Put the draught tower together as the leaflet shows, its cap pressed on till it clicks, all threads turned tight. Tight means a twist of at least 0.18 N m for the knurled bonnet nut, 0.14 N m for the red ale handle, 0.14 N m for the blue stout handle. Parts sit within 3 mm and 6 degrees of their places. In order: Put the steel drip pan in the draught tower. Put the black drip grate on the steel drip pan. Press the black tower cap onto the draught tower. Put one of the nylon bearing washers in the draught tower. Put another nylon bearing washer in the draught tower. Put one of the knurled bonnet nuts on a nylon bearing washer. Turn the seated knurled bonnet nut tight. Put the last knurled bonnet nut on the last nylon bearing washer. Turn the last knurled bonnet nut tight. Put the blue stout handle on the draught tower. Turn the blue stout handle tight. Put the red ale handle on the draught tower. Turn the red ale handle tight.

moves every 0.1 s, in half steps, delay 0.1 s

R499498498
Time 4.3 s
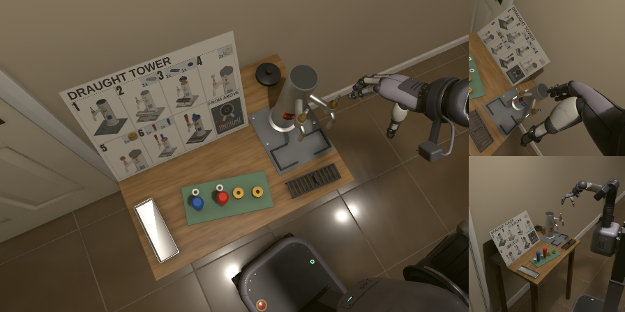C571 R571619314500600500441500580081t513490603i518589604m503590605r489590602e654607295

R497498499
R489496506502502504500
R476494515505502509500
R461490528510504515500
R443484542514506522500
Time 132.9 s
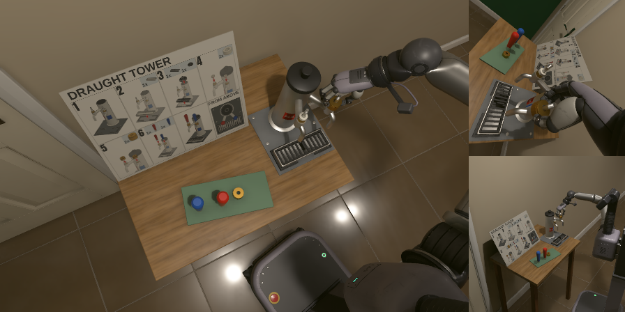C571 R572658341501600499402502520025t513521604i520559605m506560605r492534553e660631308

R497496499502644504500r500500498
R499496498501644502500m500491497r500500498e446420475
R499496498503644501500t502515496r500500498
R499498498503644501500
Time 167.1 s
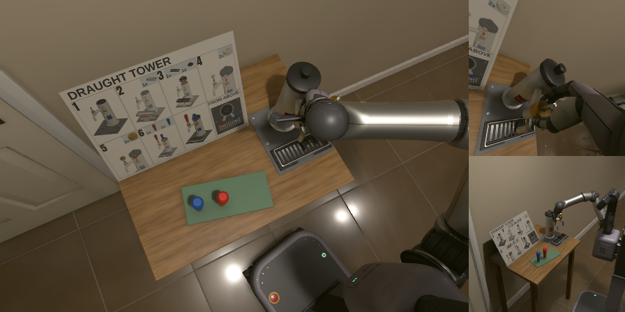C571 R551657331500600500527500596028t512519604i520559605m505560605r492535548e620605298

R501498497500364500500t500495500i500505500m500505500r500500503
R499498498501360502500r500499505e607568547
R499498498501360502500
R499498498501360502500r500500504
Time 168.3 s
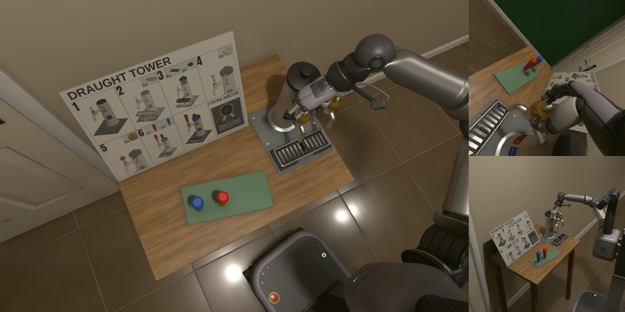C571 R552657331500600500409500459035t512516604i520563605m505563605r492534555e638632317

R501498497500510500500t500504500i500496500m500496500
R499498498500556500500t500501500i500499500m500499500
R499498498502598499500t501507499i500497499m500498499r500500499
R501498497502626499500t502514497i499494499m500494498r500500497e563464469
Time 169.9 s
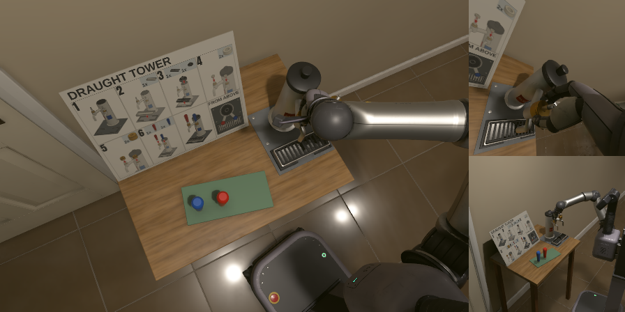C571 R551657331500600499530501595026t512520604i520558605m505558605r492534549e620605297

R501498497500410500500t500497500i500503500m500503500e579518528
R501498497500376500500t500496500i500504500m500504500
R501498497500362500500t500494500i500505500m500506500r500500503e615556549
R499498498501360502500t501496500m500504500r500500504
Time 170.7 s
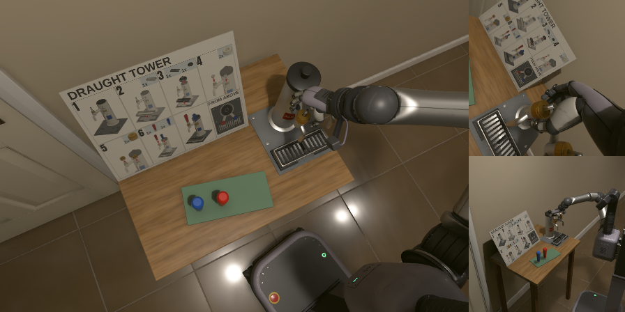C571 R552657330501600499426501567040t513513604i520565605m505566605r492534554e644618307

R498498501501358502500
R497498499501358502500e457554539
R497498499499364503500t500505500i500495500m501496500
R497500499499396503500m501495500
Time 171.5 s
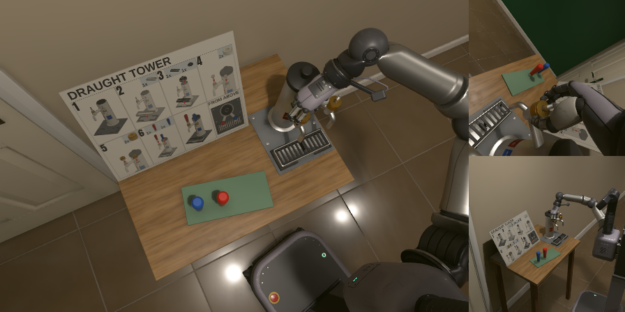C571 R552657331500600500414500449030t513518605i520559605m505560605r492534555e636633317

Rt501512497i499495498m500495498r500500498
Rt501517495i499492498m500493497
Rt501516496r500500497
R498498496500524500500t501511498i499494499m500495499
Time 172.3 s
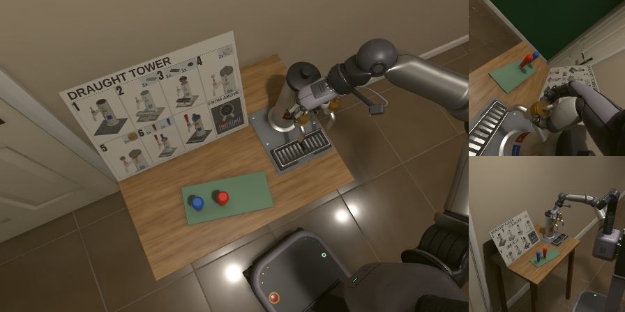C571 R552657331501600500401502485026t512520604i520558605m506558605r492534551e641630316

R498498496501644502500t502513497i500493499m499494498r500500498e516434457
R498498496501646502500t503514497m499493498r500501498
R499498498501646502500i499492498
R499498498503648501500e427416449
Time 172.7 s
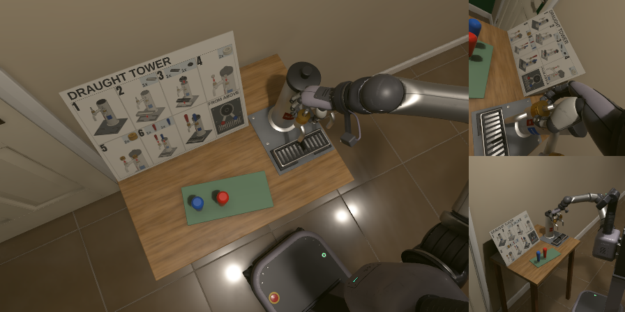C571 R552658331501600499421501562026t511520604i520558605m505559605r492534548e645621309

R499498498502648499500t503512497r500501499
R499498498502648499500t503511497i499493498m500494498
R499498498502648499500e374452452
R501498497504620498500t501506499i500497499m500497499
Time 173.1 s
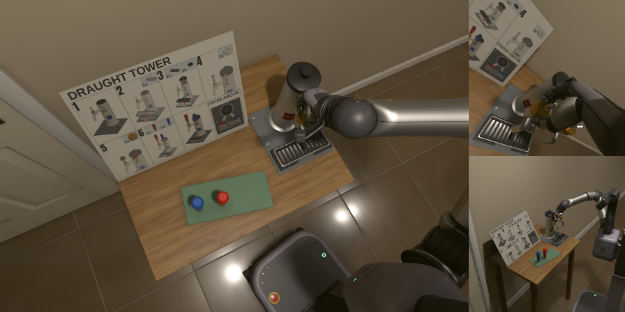C571 R552658331499600498493502600026t512520604i520558605m505558605r492535547e632608301

R500498496504570498500t499501500i500501500m500501500r500499501
R501498497502502499500t499499500i500502500m500502500
R501498497500436500500t500498500i500503500m500503500e556512520
R501498497500392500500t500496500i500504500m500504500
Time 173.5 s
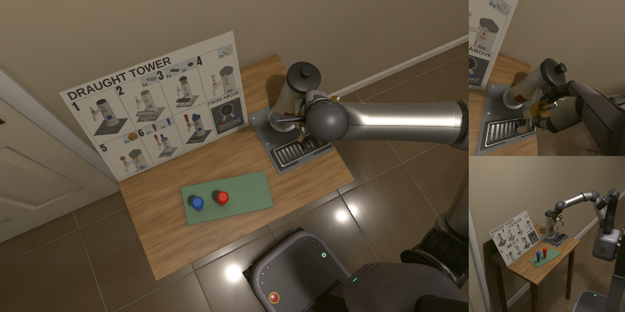C571 R551658331500600500527500596029t512519604i520560605m505560605r492535548e620604296

R501498497500370500500t500494500i500505500m500505500r500500502
R501498497500362500500t501495500r500499504e611562549
R499498498501360502500t501497500r500499505
R499500498501360502500r500500505
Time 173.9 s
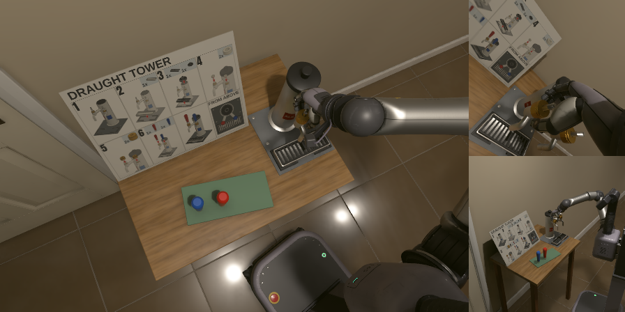C571 R552658330501600499456501590039t512514604i520565605m505565605r492534551e635610302

R500500500501360502500e555584548
R500498500501360502500
R498498501501360502500r500500501
R498498501501360502500
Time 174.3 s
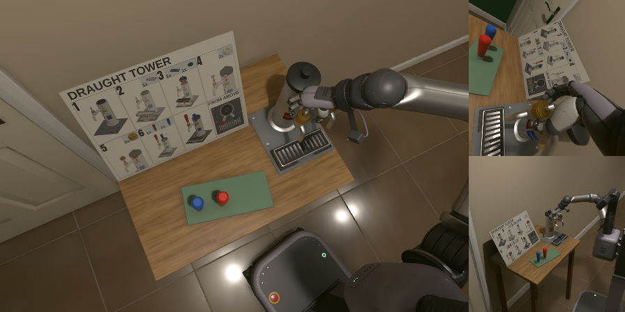C571 R552658330501600499405501532040t513513604i520565605m505565605r492534555e646623310

R497498499501360502500e443550538
R497498499499380503500t500505500i500495500m500495500
R498500496499416503500
Rt500505500
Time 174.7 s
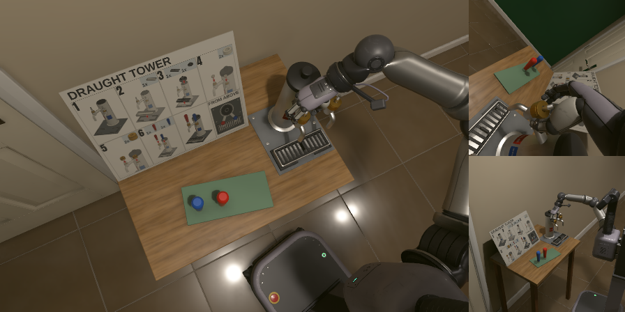C571 R552657331501600500409501459036t513515604i520563605m505563605r492534555e639631316

R500498496501492502500t500504500i500496500m500496500
R501498497502532499500t500504500i500496500m500496500
R500498500502578499500t500501500i499500500m501500500
R499498498502614499500t501507499i499498500m500498499r500500499e563470473
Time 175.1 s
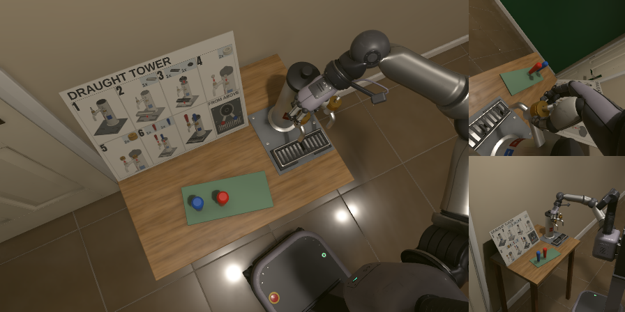C571 R552658331500600500409500458028t512519605i520559605m505559605r492534555e637632317

R501498497500634500500t502513497i499495499m500495498r500500497
R500498496499640503500t502516496i499492498m499493498
R497498495499642503500t502516496i499490498m500490498e508430455
R497498495501644502500r500500498
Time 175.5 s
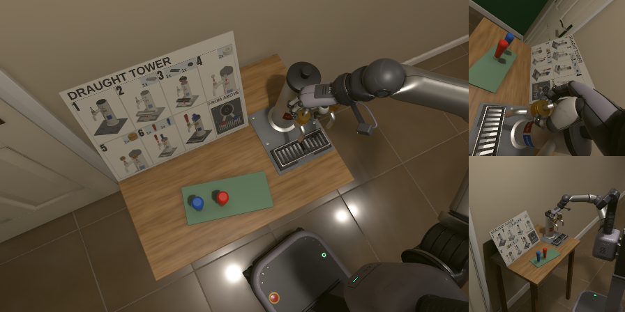C571 R552658331501600499405502530026t512521604i520559605m505559605r492534553e646626312

R498498496503644501500m500491497r500500498e448416451
R498498496503646501500t504515496r500500498
R499498498503646501500t504513497i499493498m499493497r500500498e402426448
R499498498502646499500t504511497m500494498r500500498
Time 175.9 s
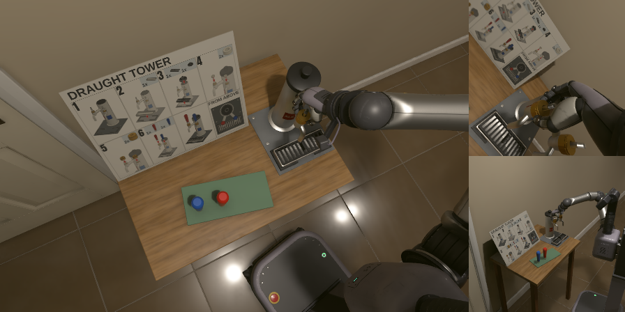C571 R552658331500600499456501590025t511521604i520558605m505558605r492534550e640613304

R499498498502644499500r500500498e373458455
R498498496504616498500t501506499i500497499m500497499r500500499
R498498496504568498500t499501500i500500501m500501500r500500501
R498498496502502499500t499499500i500502500m500502500
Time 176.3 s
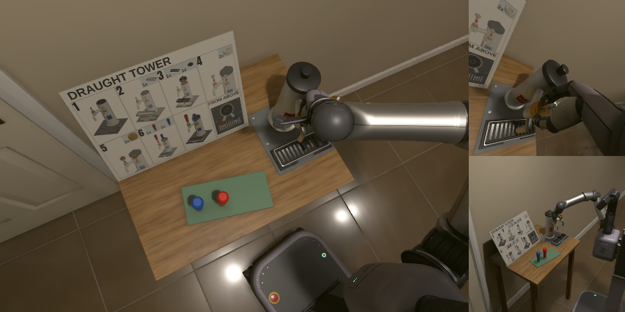C571 R552658331499600500529501596026t512519604i520558605m505558605r492534549e621604296

R501498497499438498500t500498500i500503500m500503500e555510518
R501498497499392498500t501497500i500504500m500504500
R501498497500368500500t501495500i500505500m500506500r500500502e614544548
R499498498500360500500m500504500r500500504
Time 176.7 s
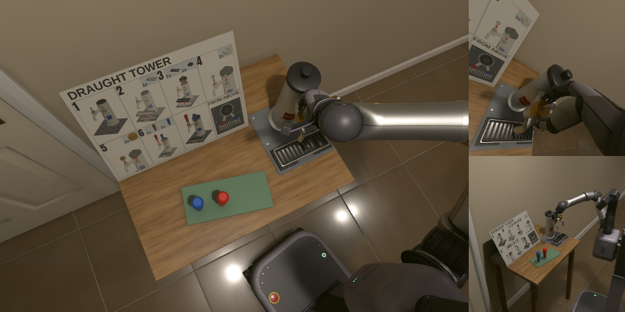C571 R552658331500600499497501600033t512517604i520562606m505562605r492534550e626605298

R499498498501358502500r500500504
R499498498501358502500r500500503e582584551
R499498498501358502500r500500502
R500498500501360502500
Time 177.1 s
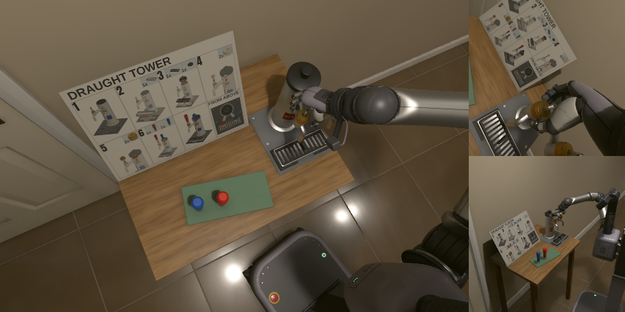C571 R552658330501600499425501567039t512514604i520565605m505565605r492534554e643615306

R498498501501360502500e500576546
R498498501501360502500
R500500500501358502500
R499500498499378503500t500505500i500495500m500495500r500500501
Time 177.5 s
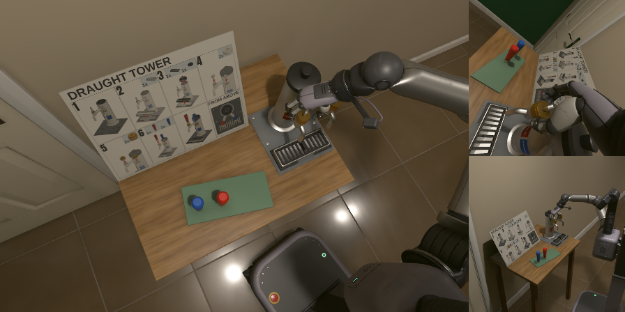C571 R552658331501600500400501494039t512513604i520565605m505565605r492534555e645628313

R498498496499414503500
R498498496499452503500i500495500
R498498496500480500500t500504500i500495500m500495500
Rt501500500i500499500m500500501
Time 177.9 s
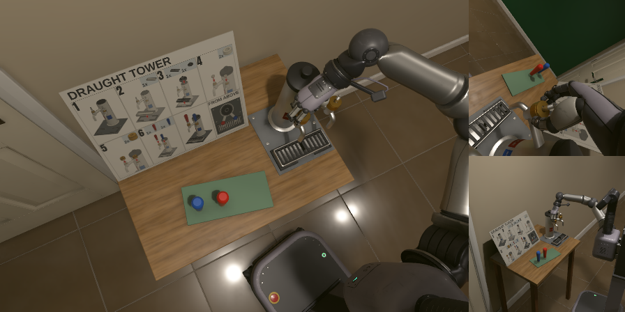C571 R552658331500600500414500448030t512518604i520560605m505560605r492534556e636632317

Rt501505499i500497499m500498499r500500499
Rt501512497i499495498m500495498r500500497
Rt501517496i499492498m500492497
R501498497500508500500t501519495i499491498m500491497
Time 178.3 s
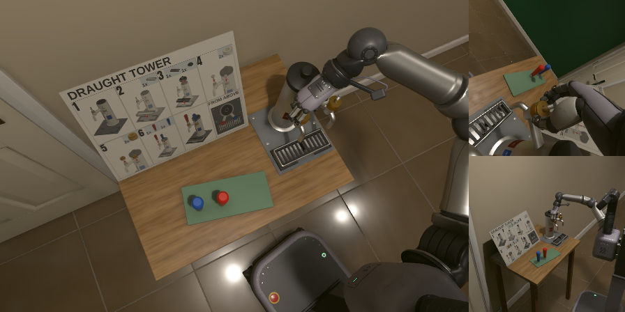C571 R552658331500600500415500447026t513520604i520558605m505559605r492534554e635632317

R499498498502546499500t502526491i499488497m499488496r500500498
R499498498502584499500t503527490i499487496r500500498e555486484
R501498497500594500500t503528489i498486496m499487495r500500498
R499498498499582503500t503528490m500487495r500500498
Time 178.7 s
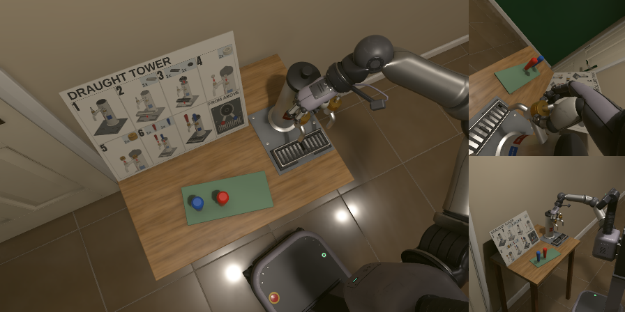C571 R552658331501600500404501473024t512521604i521557605m504558605r492534552e639631316

R499498498499566503500r500500498
R499498498500560500500
R499498498500558500500r500500498
R499498498500558500500
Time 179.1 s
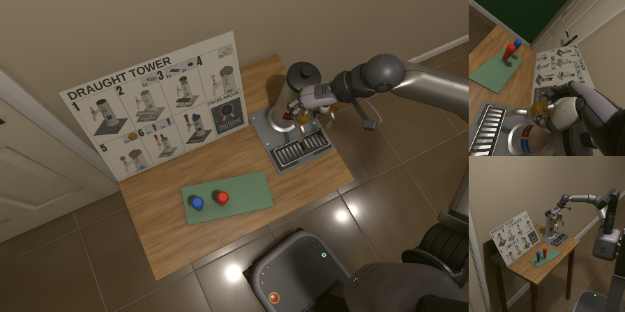C571 R552658331500600500401500512024t512521604i520557605m505558605r492534549e646627313

R499498498500556500500
R499498498500556500500t504527489i498485495r499501499e498472483
R499498498502556499500
R499498498502558499500
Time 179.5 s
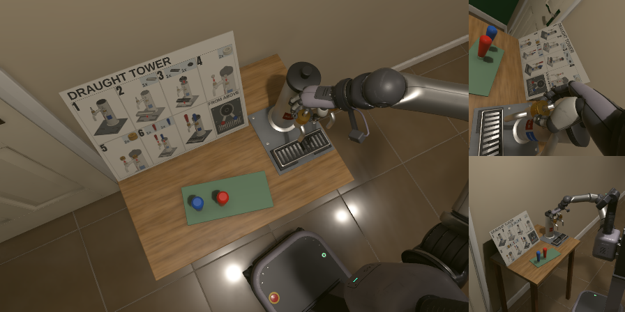C571 R552658331500600500410500543024t512521604i520557605m505558605r492534548e647623310

R499498498500558500500
R499498498500558500500r500501499
R499496498500558500500e476468481
R499498498500558500500
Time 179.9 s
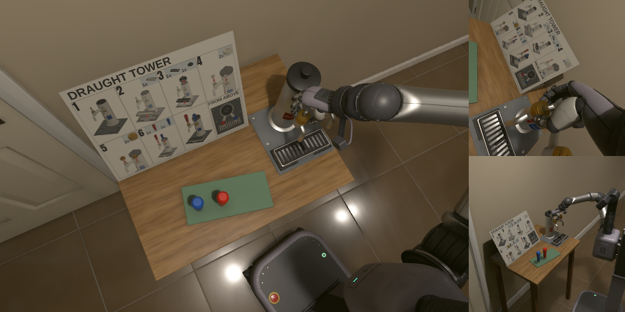C571 R552658331500600500428500570023t511522604i521557605m505558605r491535547e644617306

R499498498500556500500
R502498499500556500500t507527490m500486495
R502496499500558500500
R502496499500556500500
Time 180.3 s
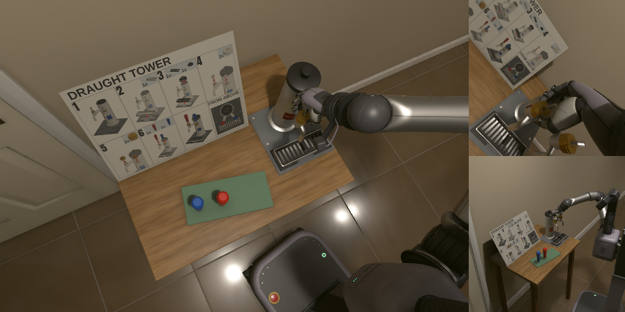C571 R551658330500600500454500589023t509522604i521556605m506558605r491536547e639612303

R502498499500546500500t510528490
R502498499499534498500
R504498498499526498500t513528489m498485494
R502498499500494500500
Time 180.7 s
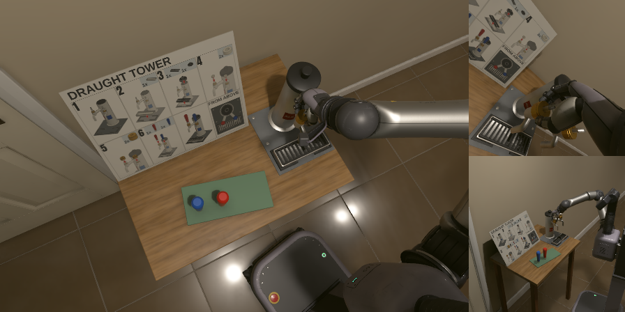C571 R551658331500600500477500597023t507522604i521555605m506559605r491536547e633607300

hold
Rt515528489
hold
hold
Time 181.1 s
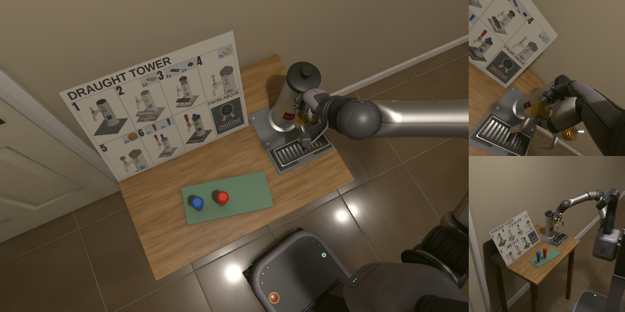C571 R551658331499600500472500596023t509521604i521556605m505558605r491536547e634607300

Rt509518495i497491498m500491497
R501496497t501503500i499498500m500498500
Rt500499500i500501500m500501500
Rt500498500i500502500m500502500
Rt501497499i500503499m500503499
R501496497t501493500i500506500m500506500r500499501
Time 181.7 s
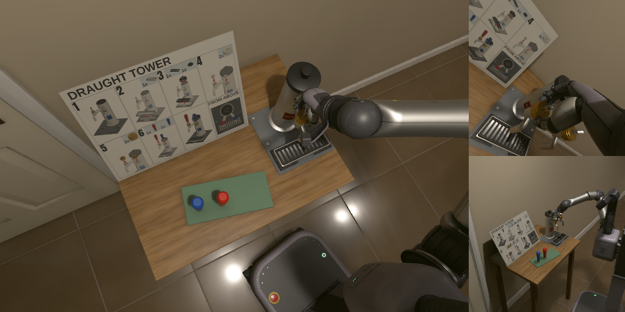C571 R551658331499600500472500596027t508519604i522558605m505560605r491536547e634607300

R499490498t502492500i499509500m500508500r500499504
R499478498t503495500m500504500
R498458496t503498500i499503500r500499505
R498444496i499500500r500499505
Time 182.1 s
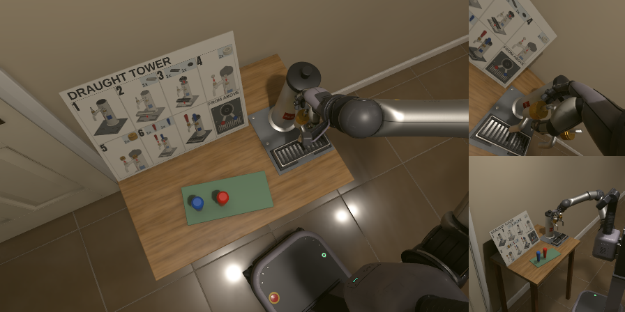C571 R552656331499600500472500596042t510512604i521566605m505567605r491535550e634607300

R498452496e500496496
Rr500500503
hold
hold
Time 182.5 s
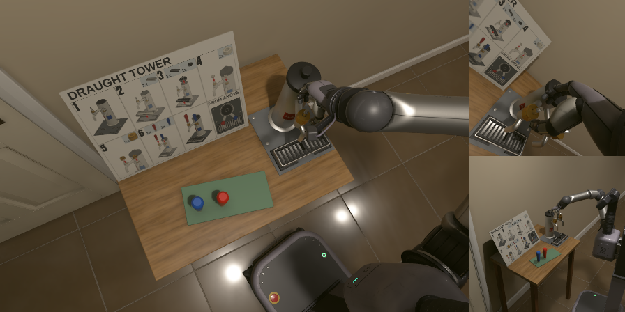C571 R551649330499600500472500596042t512512604i520566605m505566605r491534555e634606298

hold
hold
R487500493500496500500
R470502487500490500500
R442506468500480500500
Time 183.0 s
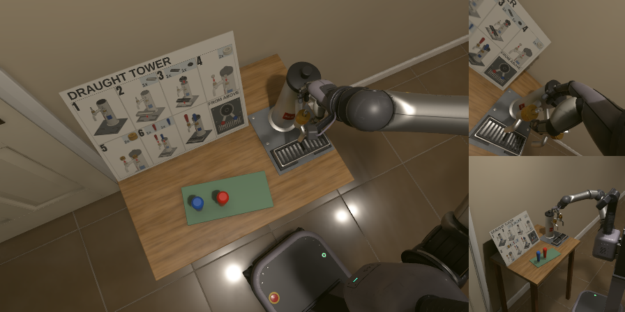C571 R551649330499600500472500596042t512512604i520566605m505566605r491534555e634606299

R419514451500472500500i500501500
R400524433500464500500e431500499
R392534422500460500500m500501500e423504501
R388544415500458500500e419508501
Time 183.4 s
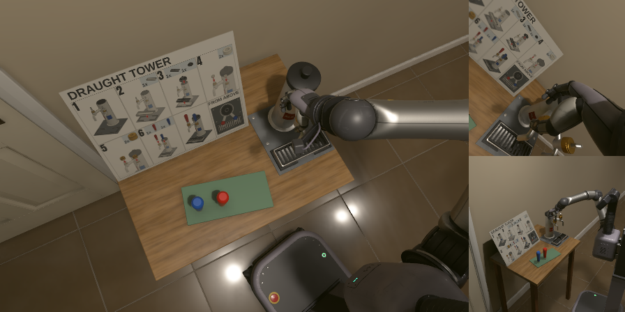C571 R540651324500600500459500591042t512512604i520567605m505566605r491534555e626605298

R389548412501458502500t500499500e417512497
R391552411501456502500e415516494
R393552410501456502500e411522491
R393552410500456500500e409528488
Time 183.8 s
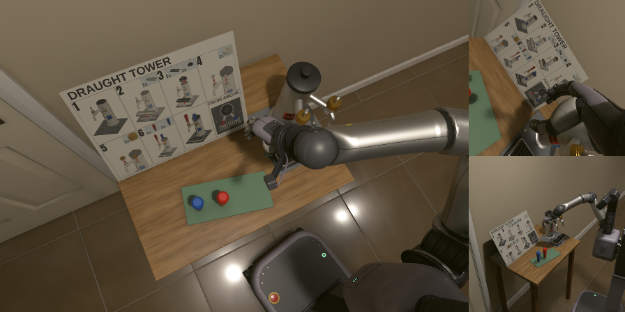C571 R522658310500600500438500579043t512512604i520567605m505567605r491534555e612607298

R393552410500458500500e406534485
R394554412500458500500e406540482
R397552415501458502500e410544480
R409548424501460502500
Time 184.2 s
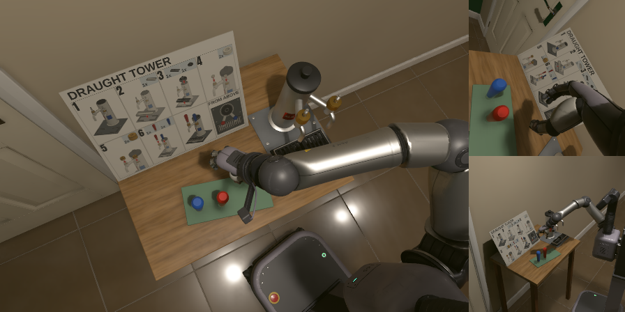C571 R504667296501600500421500562044t512511604i520567605m505567605r491534555e596612295

R426540438501466502500
R448528458500476500500
R468518474498484501500
hold
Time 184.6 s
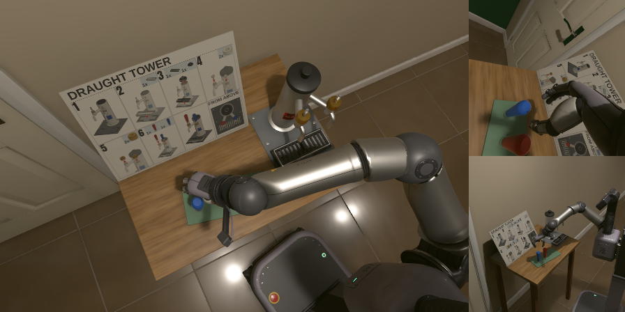C571 R491674285500600500410500544044t512511604i520567605m505567605r491534555e585619292

R494502494
hold
hold
hold
